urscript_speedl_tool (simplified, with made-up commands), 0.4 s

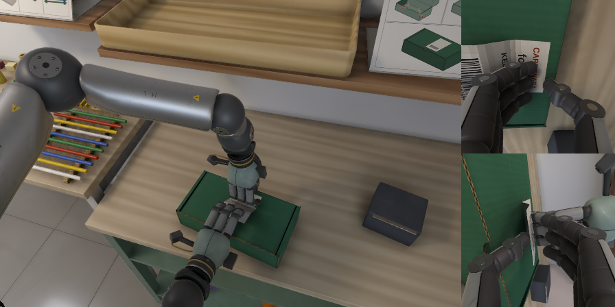R -37 650 378, 37 23 90, 12 -97 20, 16, tips 0 -18 144, 23 12 145, 0 16 147, -23 12 145. L 16 670 454, 14 99 3, 46 -9 88, 12, tips 0 15 145, 23 -11 145, 0 -14 147, -23 -14 147. Base. Camera 763, -4 75 66, 100 6 0

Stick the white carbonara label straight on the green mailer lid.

right: speedl(in_tool([0.000, 0.000, 0.000, 0.00, 0.00, 0.00]), a=5)
right: rq_move(199)
right: set_thumb([0.000, -0.007, 0.000])
right: set_index([0.000, 0.003, 0.000])
right: set_middle([0.000, 0.000, 0.000])
right: set_ring([0.000, 0.000, 0.000])
left: speedl(in_tool([0.000, 0.000, 0.000, 0.00, 0.00, 0.00]), a=5)
left: rq_move(230)
left: set_thumb([0.000, 0.000, 0.000])
left: set_index([0.000, -0.009, 0.002])
left: set_middle([0.000, 0.000, -0.001])
left: set_ring([0.000, 0.000, 0.000])
set_base([0.000, 0.000, 0.000])
